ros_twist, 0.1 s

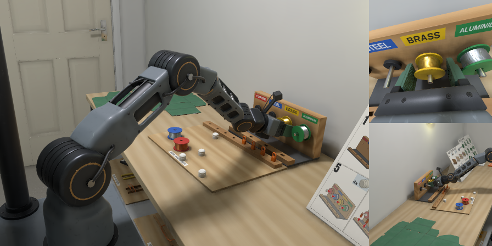R 762 186 881, 94 3 -33, 3 -100 0, 66. Base. Camera -4 -639 1314, 40 84 -37, 90 -43 2

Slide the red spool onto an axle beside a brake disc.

twist: {linear: {x: -0.109, y: 0.006, z: 0.009}, angular: {x: 0.00, y: 0.19, z: -0.17}}
gripper: {position: 0.066}
cmd_vel: {linear: {x: 0.000, y: 0.000}, angular: {z: 0.00}}
